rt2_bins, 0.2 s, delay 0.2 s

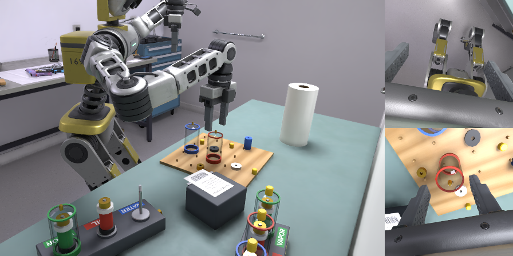R 398 -303 132, -1 0 -100, 67 74 0, 58. L 255 115 287, 0 0 -100, 0 -100 0, 110. Base. Camera 311 -1145 476, 2 92 -39, 100 0 5

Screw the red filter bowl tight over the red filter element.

0 129 128 128 128 129 128 121 128 128 128 128 128 128 0 128 128 128
